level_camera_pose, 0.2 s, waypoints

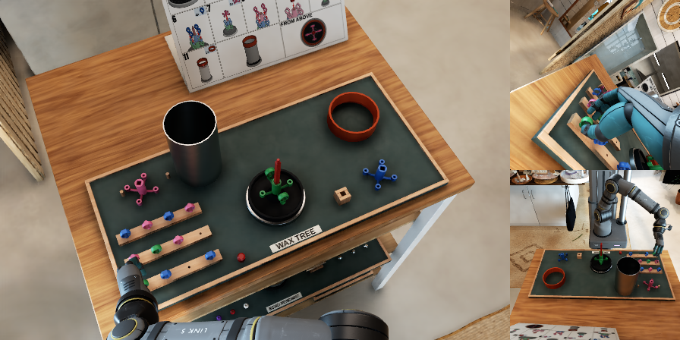R -215 923 261, 8 96 25, -38 -20 90, 19, tips 13 23 105, 20 55 105, 5 55 106. Base. Camera 968, 0 88 47, 100 1 0
R446731315508596525462480590019t500500500i500500500m500500500 B500500500

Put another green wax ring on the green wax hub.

R446732315508596525462480590010t500505500i500496500m500494500
